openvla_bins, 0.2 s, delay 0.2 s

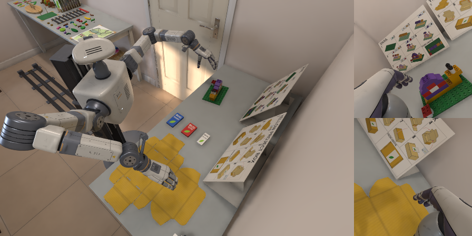R -63 260 819, 2 63 78, 97 17 -16, 96, tips 15 -12 123, 21 106 124, 4 106 125, -13 107 122, -28 104 102. L 197 -342 1254, 23 70 68, -85 -20 50, 96, tips 15 12 123, 21 -106 124, 4 -106 126, -13 -107 121, -28 -105 102. Base. Camera 930, -2 -63 -78

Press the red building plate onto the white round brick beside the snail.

done
